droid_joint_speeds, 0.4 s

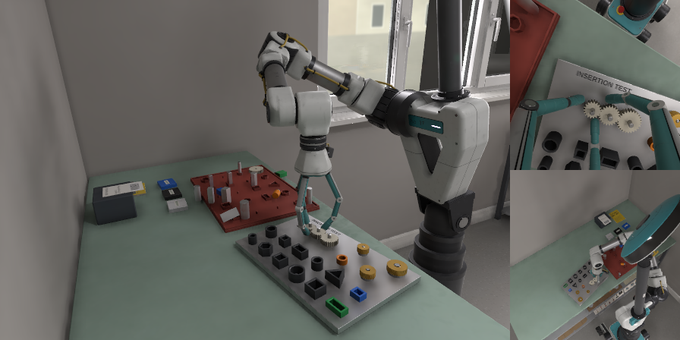R joints 134 20 -117 107 -63 69 160, 457 29 872, 0 0 -100, -7 100 0, 40, tips 0 -26 199, 23 13 200, -24 13 200. Torso joints 205. Base. Camera 806 703 1301, -28 -90 -34, -95 31 -5

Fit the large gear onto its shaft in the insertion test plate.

[0.13, 0.26, 0.09, 0.07, 0.08, 0.22, -0.33, 0.67, 0.000, -0.029, 0.000, 0.023, 0.013, 0.000, -0.023, 0.013, 0.000, 0.000, 0.000, 0.000, 0.000]
